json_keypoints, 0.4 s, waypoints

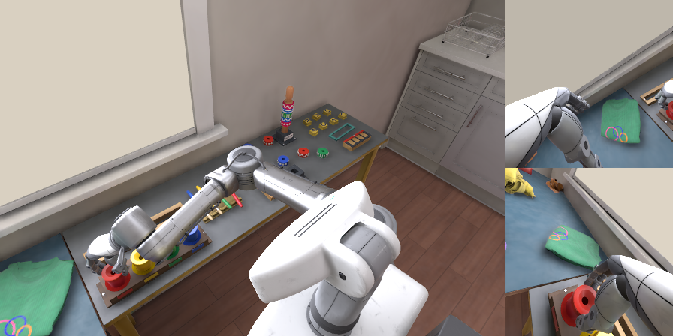R 577 173 90, -3 1 -100, 83 56 -1, 52, tips 13 14 134, 26 82 136, 7 82 135, -10 45 65. L 548 423 338, 0 0 -100, -100 0 0, 104, tips 9 10 133, 25 -112 135, 7 -113 135, -11 -113 131. Base. Camera 21 223 895, 49 -53 -69, -71 -70 3
{"right": {"points": [580.0, 171.1, 209.6, 547.0, 152.5, 90.2, 606.8, 192.5, 89.1], "thumb": [12.5, 13.8, 134.4], "index": [25.9, 81.8, 135.7], "middle": [7.1, 82.2, 135.3], "ring": [-10.5, 44.6, 64.9]}, "left": {"points": [548.1, 422.9, 458.1, 486.0, 422.7, 338.2, 609.7, 422.7, 337.9], "thumb": [8.8, 9.9, 133.1], "index": [24.9, -112.5, 134.8], "middle": [6.5, -112.6, 135.3], "ring": [-11.4, -113.2, 131.3]}, "base": [0.0, 0.0, 0.000]}

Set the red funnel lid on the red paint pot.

{"right": {"points": [580.6, 170.0, 204.3, 547.4, 152.4, 84.8, 607.3, 192.4, 84.0], "thumb": [12.5, 12.8, 134.4], "index": [25.8, 81.9, 135.7], "ring": [-10.4, 44.1, 65.1]}, "left": {"points": [547.9, 423.0, 458.1, 485.8, 422.7, 338.3, 609.5, 422.7, 338.0]}, "base": [0.0, 0.1, 0.000]}
